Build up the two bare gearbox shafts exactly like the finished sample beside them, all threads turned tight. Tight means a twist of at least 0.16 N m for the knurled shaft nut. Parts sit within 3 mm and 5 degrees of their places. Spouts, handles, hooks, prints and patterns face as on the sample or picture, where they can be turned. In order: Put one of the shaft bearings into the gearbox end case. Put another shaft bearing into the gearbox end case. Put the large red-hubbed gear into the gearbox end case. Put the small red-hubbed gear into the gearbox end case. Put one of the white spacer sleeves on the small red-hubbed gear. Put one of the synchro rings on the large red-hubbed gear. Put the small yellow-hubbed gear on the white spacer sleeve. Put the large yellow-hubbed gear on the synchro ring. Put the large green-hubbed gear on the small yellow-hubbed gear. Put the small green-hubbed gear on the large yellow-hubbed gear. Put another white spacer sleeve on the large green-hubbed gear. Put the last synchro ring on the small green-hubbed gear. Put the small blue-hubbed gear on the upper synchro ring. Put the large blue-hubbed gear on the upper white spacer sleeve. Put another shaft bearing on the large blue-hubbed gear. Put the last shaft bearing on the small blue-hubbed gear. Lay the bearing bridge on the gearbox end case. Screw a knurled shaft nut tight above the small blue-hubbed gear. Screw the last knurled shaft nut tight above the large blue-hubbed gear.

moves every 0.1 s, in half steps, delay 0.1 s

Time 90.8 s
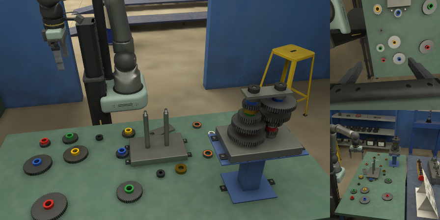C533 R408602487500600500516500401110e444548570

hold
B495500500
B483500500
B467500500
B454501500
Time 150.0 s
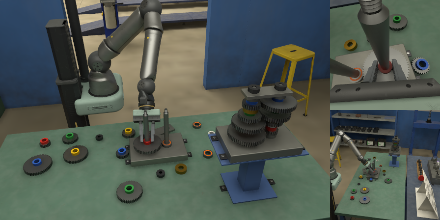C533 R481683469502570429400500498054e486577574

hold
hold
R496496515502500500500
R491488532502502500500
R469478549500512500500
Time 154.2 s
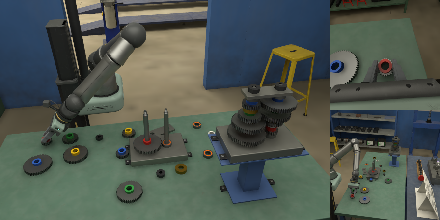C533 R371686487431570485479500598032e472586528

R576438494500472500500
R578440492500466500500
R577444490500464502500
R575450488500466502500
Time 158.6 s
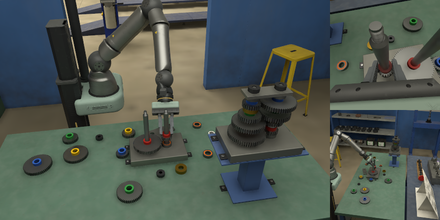C533 R501678472502570429400500497032e487579582

R500532500
R500528500
R500522502
R500526502
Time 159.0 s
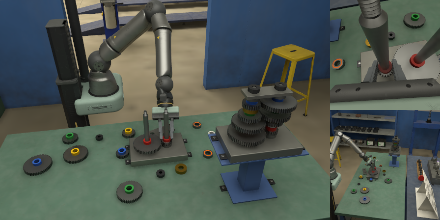C533 R501683472503569428400501497033e490582582

R500528502
R500530502
hold
R498526500
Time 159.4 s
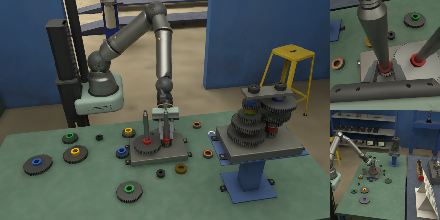C533 R501683472503568427400501497032e491584583

R498518500
R498510500
R498504500
R500500500
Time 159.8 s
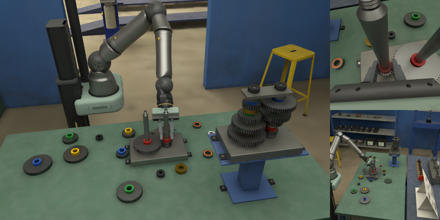C533 R501683472503570428400500497032e490582582

R500498500
hold
hold
R500508502502500500500
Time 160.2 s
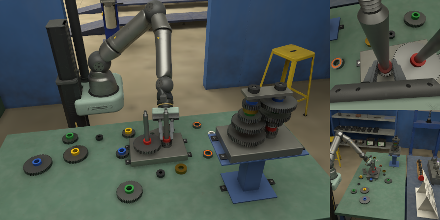C533 R501683472502570429400500497032e490582581

R500516502
R500522502504500501500
R500528502
R498532502
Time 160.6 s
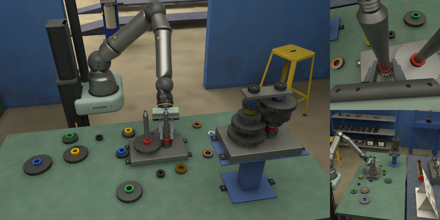C533 R501683472503570429400501497032e490582581

R498534502
hold
hold
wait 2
R498524500
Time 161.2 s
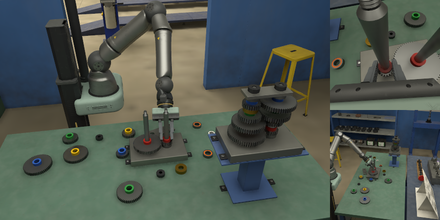C533 R501683472503569428400501497032e491583581

R498514500504500501500
R498508500
R500504500502500502500
R500502500
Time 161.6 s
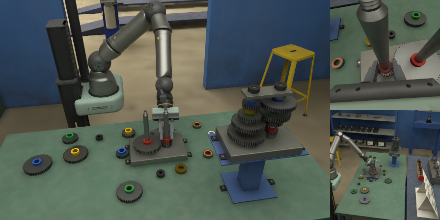C533 R501683472503570429400500497032e490582581

hold
hold
R500502500500500500519
hold
hold
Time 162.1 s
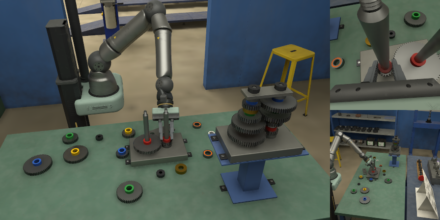C533 R501683472503570429400500496050e490582581

hold
R499498508
R502492524
R519486544500496500500
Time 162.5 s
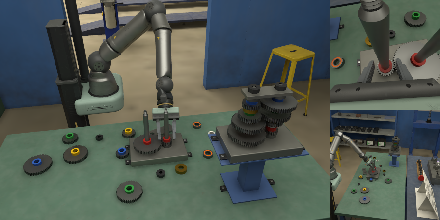C533 R501682475503570429400500496051e489581584

R541484558500490500500
R562488563500486500500
R580496559500482500500
R593504551500480500500
